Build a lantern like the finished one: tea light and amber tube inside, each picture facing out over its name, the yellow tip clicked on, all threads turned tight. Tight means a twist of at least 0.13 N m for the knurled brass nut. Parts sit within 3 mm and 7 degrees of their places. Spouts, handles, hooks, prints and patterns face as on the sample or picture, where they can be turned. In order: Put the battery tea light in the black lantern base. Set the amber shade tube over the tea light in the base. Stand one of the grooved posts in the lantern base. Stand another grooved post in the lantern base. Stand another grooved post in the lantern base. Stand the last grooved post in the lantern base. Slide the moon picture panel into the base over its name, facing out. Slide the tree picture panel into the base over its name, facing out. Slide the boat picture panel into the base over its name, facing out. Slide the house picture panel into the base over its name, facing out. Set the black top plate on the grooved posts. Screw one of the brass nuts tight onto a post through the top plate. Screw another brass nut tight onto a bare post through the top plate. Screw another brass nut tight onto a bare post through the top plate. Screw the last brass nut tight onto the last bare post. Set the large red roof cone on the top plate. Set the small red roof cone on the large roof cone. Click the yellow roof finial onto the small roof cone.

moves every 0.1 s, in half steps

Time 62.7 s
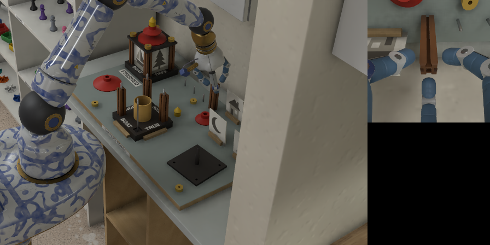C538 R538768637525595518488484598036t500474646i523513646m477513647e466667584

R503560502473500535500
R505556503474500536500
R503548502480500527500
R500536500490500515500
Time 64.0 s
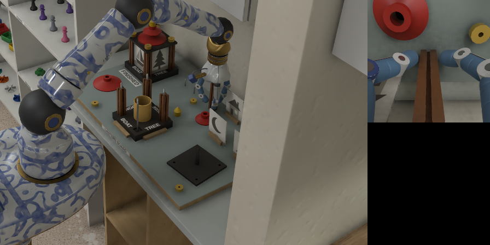C538 R538783637501600499490501600027t500478647i519511647m482510647e479684594

Rt500505500i496498500m505498500
Rt500506500i495497500m505497500
Rt500506500i495497500m505497500
Rt500504498i495497498m505497498
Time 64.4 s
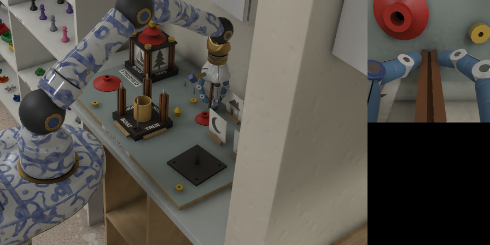C538 R538783637501600499490501600021t500482648i517510648m485509648e479684594

Rt500510494i487493492m512493492
Rt500515491i480488487m519489487
R500494500t500516491i480488487m520489487
R501482498m518490489
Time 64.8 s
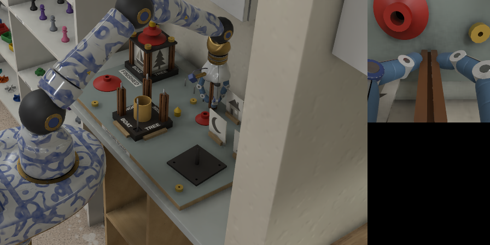C538 R538783637501600499490501600017t500483646i515510646m487508646e479684594

R498468499
R498458499
R492462495i482487489
R481478485
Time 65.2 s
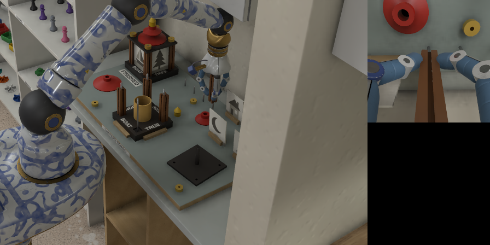C538 R537775636501600499490501600017t500484646i515510646m487508646e477680592

R464488467
R449484447
R438470423
R434456407i483486488
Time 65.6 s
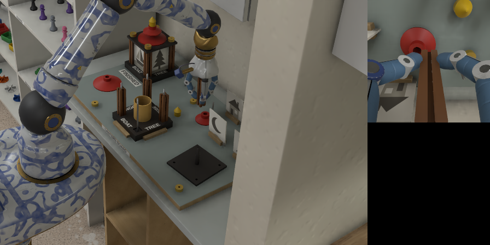C538 R526771623502600500491500600017t500484646i515510646m487508646e469669585

R430442402
R428430405
R418422420
R407418444
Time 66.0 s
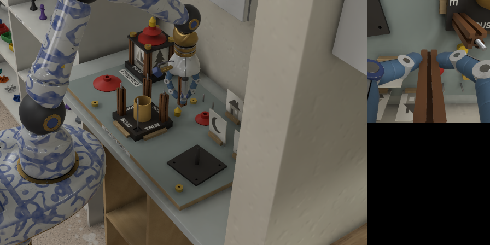C538 R510757605502600501491499600017t500483646i515509646m487508646e452655569

R395422467
R386436488
R392456494
R408478495
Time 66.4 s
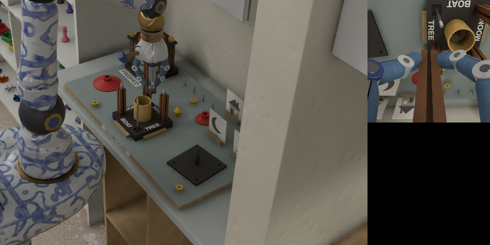C538 R488745602502600501491499600017t500483646i515509646m487508645e432649555

R433496492
R461508494
R486510496
hold
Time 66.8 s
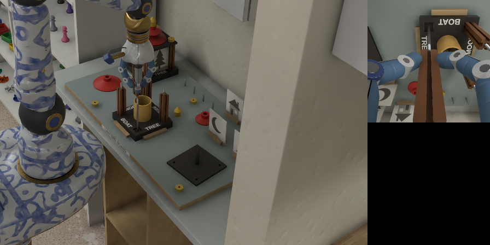C538 R481746601501600500491500600017t500483646i515509646m487508645e426649551

R500502500
hold
Ri483485488m517490490
R502500501499498502500
R502504501
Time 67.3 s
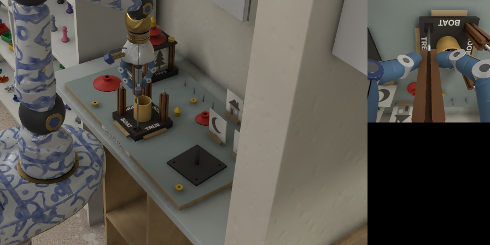C538 R481747601500600500490500600017t500483646i516508646m488507645e427649551

R502508501499498502500
R502512501
R502512501499500502500
R500510500
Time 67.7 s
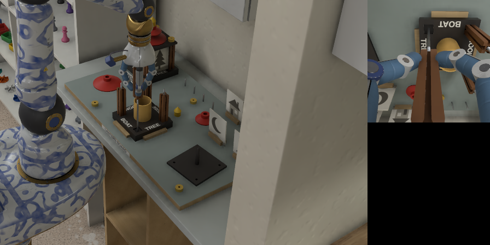C538 R481749601499600499490501599017t500483646i516508646m488507645e428649553

R500508500m515490491
R500510500
R500508500
hold
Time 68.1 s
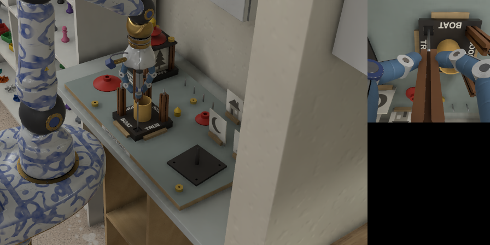C538 R481751601499600499490501599017t500483646i516508646m488507645e429649554

hold
hold
R500514500
R500532500
R500558500
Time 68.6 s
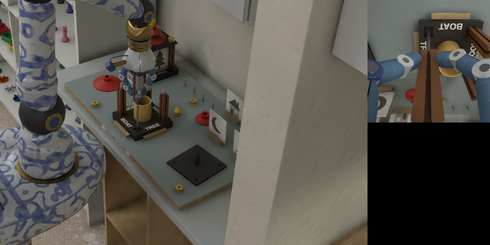C538 R481753601499600499490501599017t500483646i516508646m488507645e431649555

R500578500
R500590500
R500586500
R500568500
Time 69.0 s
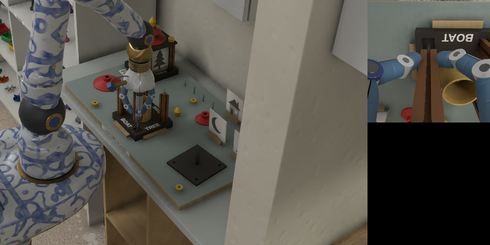C538 R481771601498600499490501599017t500483646i516508646m488507645e440651563

R498548499
R498530499
R498520499
hold
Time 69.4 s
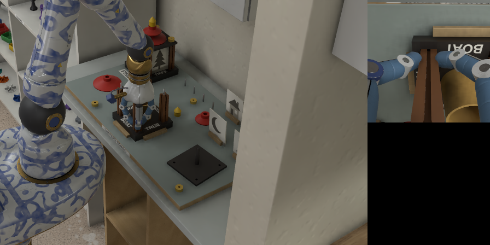C538 R481779601499600499490501599017t500483646i516508646m488507645e444653567

R500502500
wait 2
Rt500509496i491493495m507495496
Rt500501500i499500500m501500500
Rt500499500i501500500m499500500
Rt500498500i501500500m499501500
Rt500498500i501500500m498501500
Rt500498500i502501500m498501500
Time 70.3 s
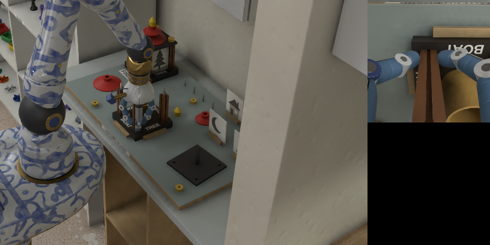C538 R481779601499600499490501599022t500480647i518510646m486508646e445653568

Rt500494500i506503500m493504500
Ri506504500m493504501
Ri503502500
Rt500499500
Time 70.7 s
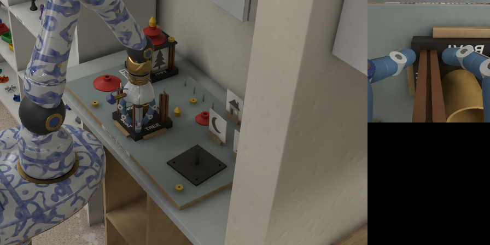C538 R481780601499600499490501599033t500475647i523512646m480512646e445653568

R501494498m498501500
R501484498
R500466500
R500444500
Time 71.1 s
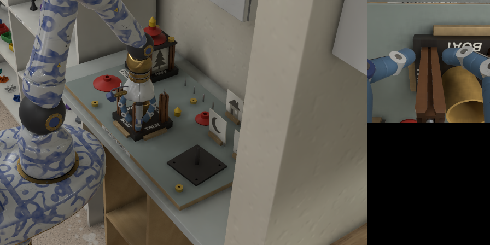C538 R481776601499600499490501599035t500474647i523513646m478513647e442652566

R500424500
R500408500
R510408499
R527420499
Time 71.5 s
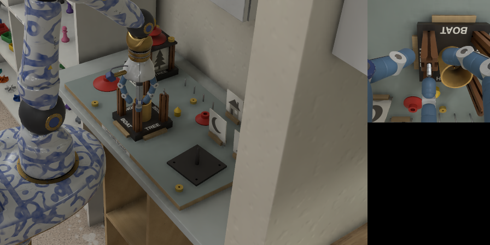C538 R481759601499600499490500599036t500474647i523513646m478513647e433649557

R559440498
R590458497498500499500
R613478495
R623494495501500498500
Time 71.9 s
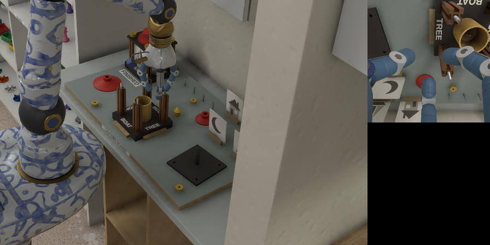C538 R495749600499600499490501599036t500474647i523513646m478513647e439650560

R626506494
R625516491e582532546
R620524492
R610532496501502496500
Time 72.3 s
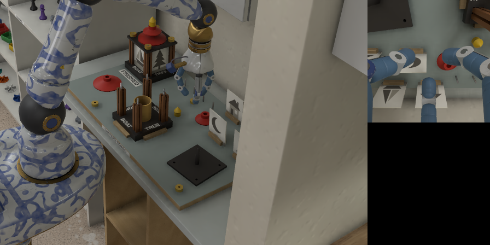C538 R524751599499600499489501599036t500474647i523513646m478513647e456657569

R591538495
R562544497
R534542499
R514534500
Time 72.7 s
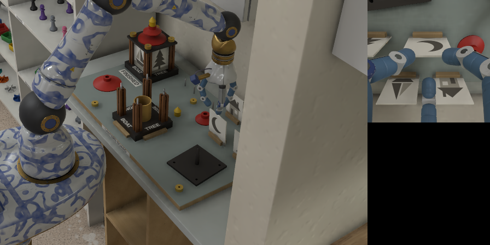C538 R538760599500600499490501600036t500474647i523513646m478513647e468664574

R503520499501500498500
hold
hold
R500500500
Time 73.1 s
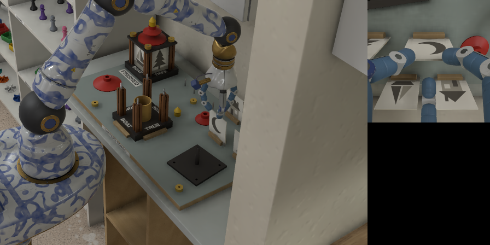C538 R538762599501600499490501600036t500474647i523513646m478513647e469664574

hold
R500504500t500505500i496498500m504497500
R500510500
R498520499t500505500i496498500m504497500
R498530499t500505500i496498500m505498500
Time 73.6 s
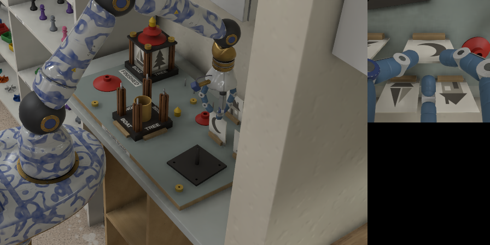C538 R538765599501600499490501600027t500479647i519511646m481511647e469665574

R500530500t500502499i498499499m502499499
R500524500t500507497i491495496m509495496
R500514500t500501500i499500500m501499500
Rt500506498i493496497m508496497
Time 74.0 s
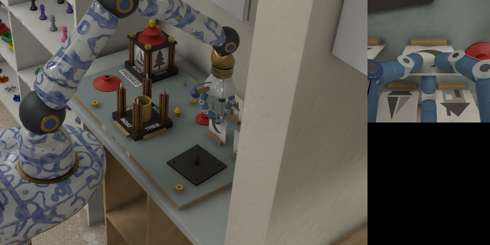C538 R538769599501600499490501600016t500484645i514508645m486508645e471666575

R500500500t500510496i488493494m512493494
Rt500500501i500500501m501500500
Rt500494503i505503504m494503504
Ri505504504
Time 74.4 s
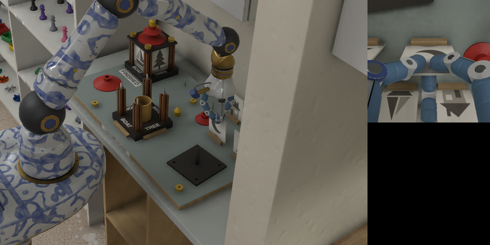C538 R538770599501600499490501600010t500486646i511506645m489507645e471666575

Rt500497501i499500502m496502502
Ri496498500
hold
Ri495498500
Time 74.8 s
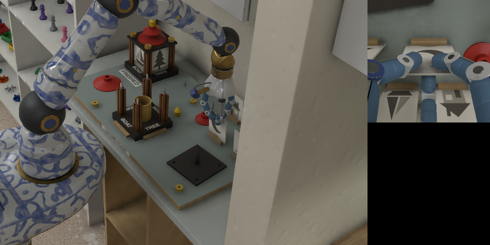C538 R538770599501600499490501600015t500483647i511506647m485508647e471666575

Ri496498500
Ri496498500
Ri495497500
Rt500505498i494496497m507496497
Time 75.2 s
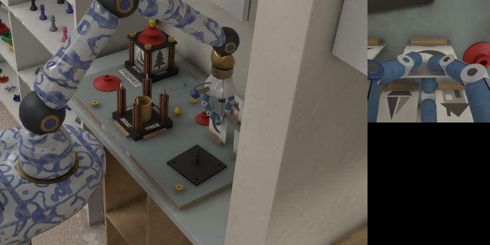C538 R538770599501600499490501600012t500483647i506504647m485509647e471666575

Rt500502500i499499500m502499500
Rt500504500i499499500m504498500
Rt500503501i501501501m499501501
Rt500504500m499501500
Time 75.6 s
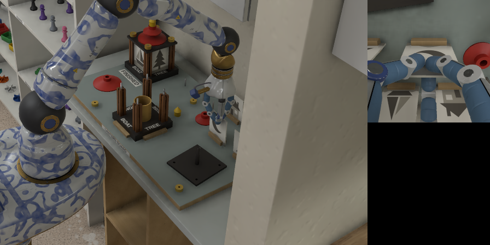C538 R538770599501600499490501600005t500487646i505502647m488507647e471666575

Rt500505500
Rt500505500
Rt500505500
Rt500506500
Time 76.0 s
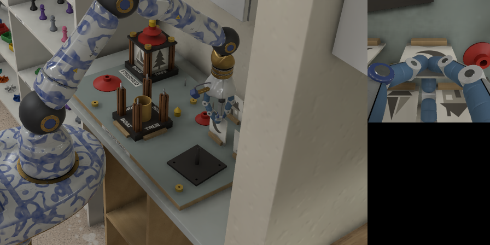C538 R538770599501600499490501600005t500491647i505504647m486508647e471666575

Rt500504498i495496497m505497498
Ri494495497m506497498
R500492500t500504497i493494497m506497498
R500482500t500504498
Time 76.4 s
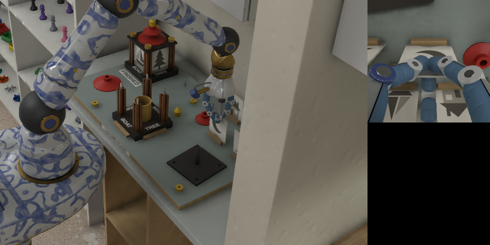C538 R538770599501600499490501600002t500492647i505504647m488507646e471666575

R500474500
R500472500t500509496i488492492m510494495
R500480500t500515491i481488485m518490489
Rt500517490i478486483m520489487
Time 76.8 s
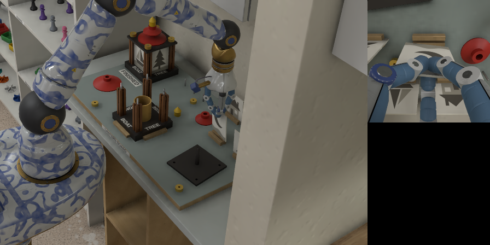C538 R538764599501600499490501600000t500493647i504503647m489505646e469665574

hold
hold
R497482501500506500500
R493462503500514500500
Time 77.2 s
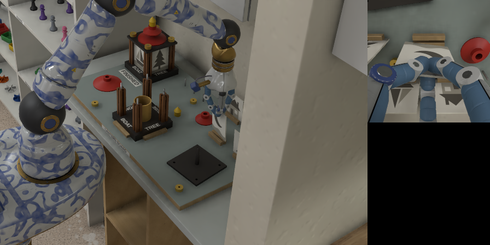C538 R538764599501600499491501600000t500493646i503503647m489505646e469665574

R479434510500528500500
R461414520500544500500
R439408527500558500500
R423416533499568502500
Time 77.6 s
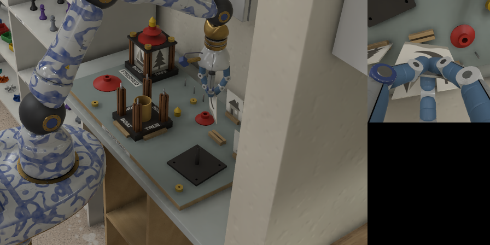C538 R532749602502600499515500599000t500493646i503503647m489505646e459658572

R414430540499574502500
R409440543499578502500
R404450545501580503500
R401458545502580501500
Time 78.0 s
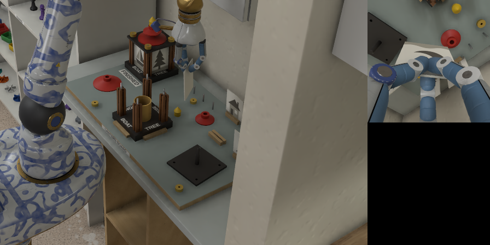C538 R512734611501600499569499572000t500493646i503503647m489505646e445653568

R397466547500578500500
R393476550499574502500
R392490551501566503500
R397504547501556503500
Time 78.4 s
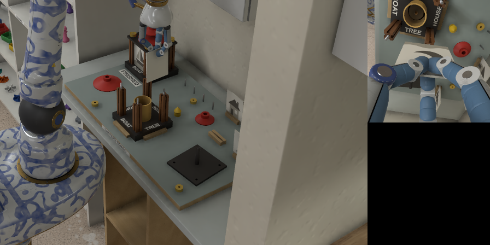C538 R493729619501600499595499533000t500493646i503503647m489505646e435650563

R417524539502538501500
R442538527502520501500
R471538515501508503500
R490528505
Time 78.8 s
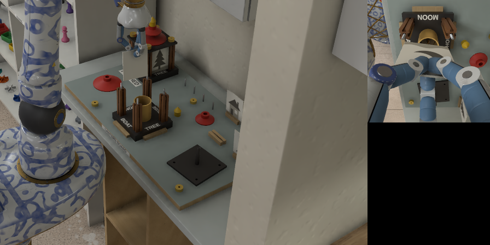C538 R477735626501600500600499510000t500493646i503503647m489505646e433650562

R497516501
hold
hold
hold
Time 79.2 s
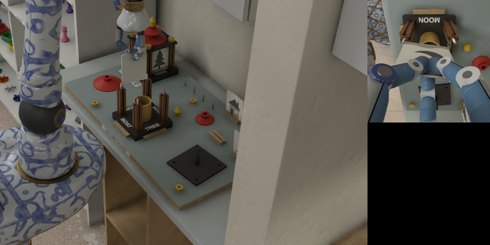C538 R477738627500600500600500509000t500493646i503503647m489505646e433650563

R502500501503494499500
R502504501509484501500
R501508498511478502500
R501508498511480502500
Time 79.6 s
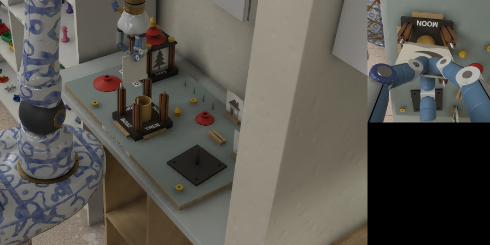C538 R477738627499600505598500518000t500493646i503503647m489505646e432650561

R500508500506488502500
R500508500503494502500
R500510500
R500510500
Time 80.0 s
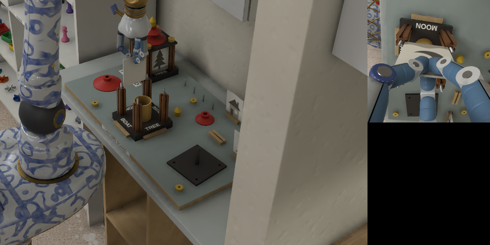C538 R477741627498600508597500524000t500493646i503503647m489505646e433650561

R500510500
R500508500
R500506500
hold
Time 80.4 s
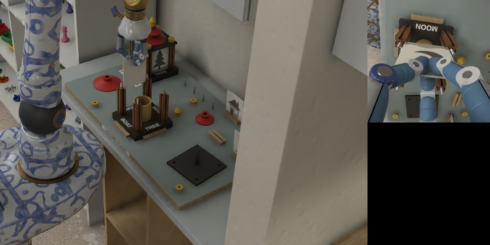C538 R477742627498600507597500524000t500493646i503503647m489505646e433650562

hold
hold
R500510500
R500524500
R500546500
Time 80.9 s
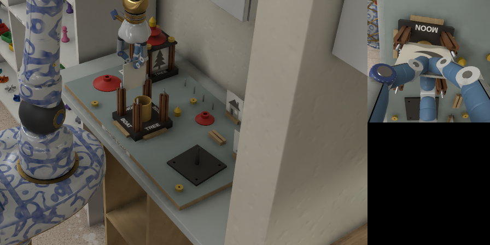C538 R477746627498600507597500524000t500493646i503503647m489505646e433650562

R501564498
R501570498
R500566500
R498552499
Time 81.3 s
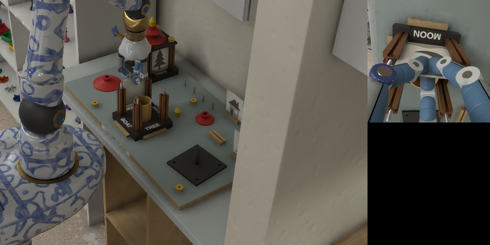C538 R477758627498600507597500524000t500493646i503503647m489505646e437651568

R500536500
R500522500
R500516500
hold
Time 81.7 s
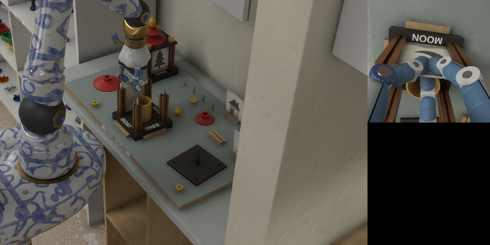C538 R477764627498600507597500524000t500493646i503503647m489505646e438652571

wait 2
Ri480487484
Rt500510494i487491489m513494492
Rt500498498i501499496m503500498
Rt500490500i511505499m496504501
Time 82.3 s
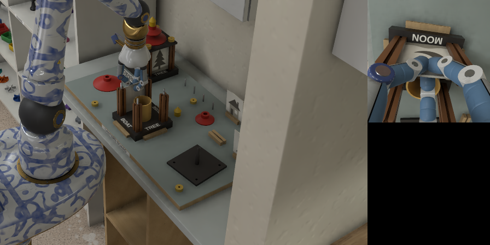C538 R477764627498600507597500524000t500492646i504503646m489505645e438652571

Rt500490500i511506500m495504501
Rt500492501m495504501
Rm498502501
hold
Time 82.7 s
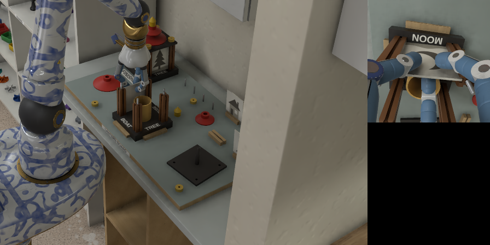C538 R477764627498600507597500524019t500482646i515509646m484509647e438652571

hold
R500494500
R500484500
R501468498
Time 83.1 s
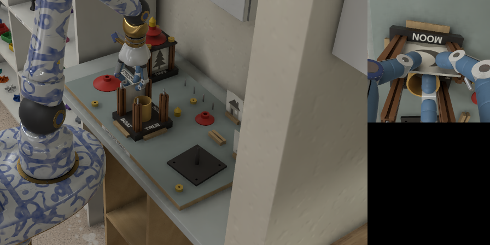C538 R477762627498600507597500524019t500482647i515509646m485509647e438652570

R504456498
R517448489500510500500
R536448478497522501500
R563456458496538502500
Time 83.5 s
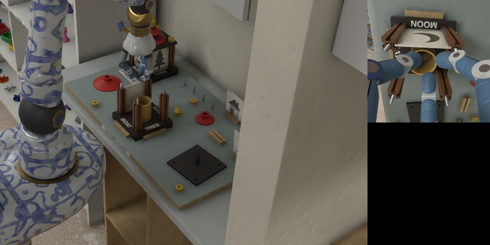C538 R482752624498600507599501514019t500482647i515509646m485509647e436651566

R587468444495550504500
R599480436496562502500
R602490435496568502500
R599496436494572501500
